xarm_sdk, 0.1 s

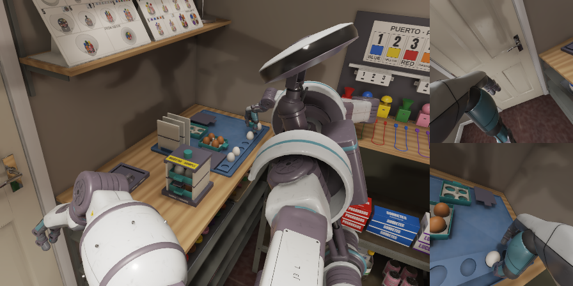R 337 -792 91, 0 -1 -100, 66 -75 0, 32, tips 21 22 154, 22 94 155, 9 54 93. L 547 417 304, 1 0 -100, -100 -1 -1, 119, tips 22 14 152, 30 -130 154, 6 -130 154. Base. Camera 99 837 931, 23 -83 -51, -95 -29 5
right.set_servo_cartesian([336.6, -792.1, 91.1, 179.9, 0.4, 41.2])
right.set_gripper_position(229)
right.move_thumb(21.3, 22.1, 153.5)
right.move_index(21.5, 94.5, 154.7)
right.move_middle(8.7, 54.5, 92.6)
left.set_servo_cartesian([547.0, 417.3, 304.3, -179.4, 0.1, -89.7])
left.set_gripper_position(850)
left.move_thumb(21.5, 13.6, 151.9)
left.move_index(29.9, -129.6, 153.6)
left.move_middle(5.8, -130.2, 154.5)
base.move(0.0, 0.0, 0.0)

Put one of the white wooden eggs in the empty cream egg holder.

right.set_servo_cartesian([336.6, -792.1, 83.1, 179.9, 0.5, 41.2])
right.move_thumb(21.2, 22.4, 153.6)
right.move_index(21.4, 94.5, 154.7)
right.move_middle(8.7, 53.9, 92.0)
left.set_servo_cartesian([547.1, 417.3, 304.3, -179.4, 0.1, -89.7])
base.move(-0.1, 0.1, 0.0)
